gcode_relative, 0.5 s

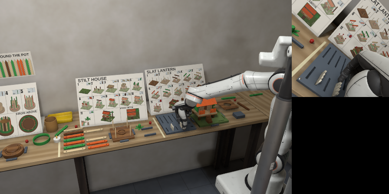R 525 228 37, 0 -9 -100, 100 0 0, 25, tips 22 33 177, 21 98 178, 9 62 105, -14 57 94, -30 55 84. Base. Camera -609 780 871, 85 -25 -46, -28 -96 -1

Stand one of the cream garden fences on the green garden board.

G91 G1 X0.0 Y0.0 Z0.0 A0.0 B0.0 C0.0 S4.4
M100 (thumb) 0.2 5.0 0.1
M100 (index) 0.2 -4.5 -0.3
